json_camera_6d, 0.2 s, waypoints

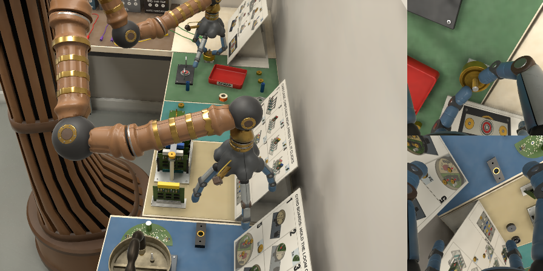R 85 156 1265, -5 74 67, -21 -66 72, 195, tips 0 -110 179, 109 0 179, 0 109 179, -109 0 179. L 27 -380 2105, -5 74 67, -90 -33 29, 23, tips 0 22 163, 146 0 157, 0 -21 163, -145 0 158. Base. Camera 1973, 5 -74 -67
{"right": {"position": [0.085, 0.156, 1.265], "rotation": [-0.977, 0.108, -0.186, -0.210, -0.664, 0.718], "gripper": 0.195, "thumb": [0.000, -0.110, 0.179], "index": [0.109, 0.000, 0.179], "middle": [0.000, 0.109, 0.179], "ring": [-0.109, 0.000, 0.179]}, "left": {"position": [0.027, -0.380, 2.105], "rotation": [-0.437, 0.592, -0.677, -0.898, -0.327, 0.295], "gripper": 0.023, "thumb": [0.000, 0.022, 0.163], "index": [0.146, 0.000, 0.157], "middle": [0.000, -0.021, 0.163], "ring": [-0.145, 0.000, 0.158]}, "base": [0.000, 0.000, 0.000]}

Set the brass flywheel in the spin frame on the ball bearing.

{"right": {"position": [0.085, 0.156, 1.265], "rotation": [-0.977, 0.108, -0.185, -0.210, -0.663, 0.719], "gripper": 0.195, "thumb": [0.000, -0.110, 0.179], "index": [0.109, 0.000, 0.179], "middle": [0.000, 0.109, 0.179], "ring": [-0.109, 0.000, 0.179]}, "left": {"position": [0.026, -0.381, 2.105], "rotation": [-0.437, 0.592, -0.677, -0.898, -0.327, 0.294], "gripper": 0.015, "thumb": [0.000, 0.017, 0.163], "index": [0.146, 0.000, 0.158], "middle": [0.000, -0.016, 0.163], "ring": [-0.146, 0.000, 0.158]}, "base": [0.000, 0.000, 0.000]}
